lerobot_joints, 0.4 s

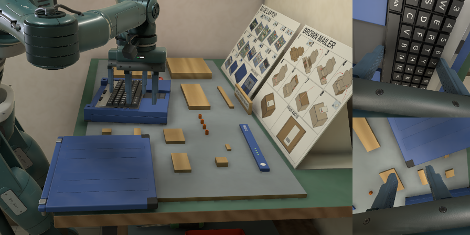R joints 78 75 -77 129 -92 93 -21, 343 -294 141, 0 0 -100, -96 27 0, 48. L joints 96 17 -112 110 -90 67 -14, 358 13 63, -2 -3 -100, -96 28 1, 88. Torso joints 417. Base. Camera 151 -1304 506, 25 90 -37, 97 -25 3
{"right_j1.pos": 78.0, "right_j2.pos": 75.0, "right_j3.pos": -77.4, "right_j4.pos": 128.9, "right_j5.pos": -91.8, "right_j6.pos": 92.6, "right_j7.pos": -20.8, "right_grip.pos": 44, "left_j1.pos": 96.2, "left_j2.pos": 16.8, "left_j3.pos": -111.7, "left_j4.pos": 109.8, "left_j5.pos": -90.1, "left_j6.pos": 67.5, "left_j7.pos": -14.5, "left_grip.pos": 80, "t1.pos": 416.6, "forward.pos": 0.0, "left.pos": 0.0, "turn_left.pos": 0.0}

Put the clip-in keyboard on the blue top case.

{"right_j1.pos": 78.0, "right_j2.pos": 75.1, "right_j3.pos": -77.4, "right_j4.pos": 128.9, "right_j5.pos": -91.8, "right_j6.pos": 92.6, "right_j7.pos": -20.8, "right_grip.pos": 44, "left_j1.pos": 96.2, "left_j2.pos": 15.9, "left_j3.pos": -112.2, "left_j4.pos": 109.1, "left_j5.pos": -90.4, "left_j6.pos": 68.0, "left_j7.pos": -14.2, "left_grip.pos": 66, "t1.pos": 416.6, "forward.pos": 0.0, "left.pos": 0.1, "turn_left.pos": 0.0}
